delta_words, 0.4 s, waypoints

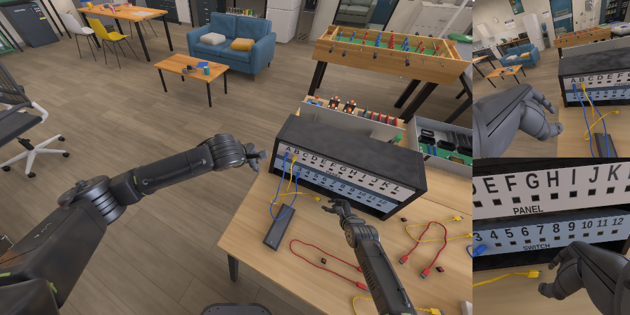R 367 686 359, -44 70 56, 79 0 61, 17, tips 13 19 105, 12 60 105, 5 36 63, -8 33 56, -18 32 50. L 66 455 375, 44 90 -3, -6 0 -100, 11, tips 13 -23 104, 13 -56 105, 5 -37 62, -9 -34 55, -18 -33 49. Base. Head 0 48. Camera 742, 0 75 67, 100 0 0

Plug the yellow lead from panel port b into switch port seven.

R left 21 down 1 away 31 tipaway 0 close 1t500500500i500499500m500499499r500501500l500500500 L right 0 tipaway 0 open 1t500500500i500500500m500500500r500500500l500500499 B500500500
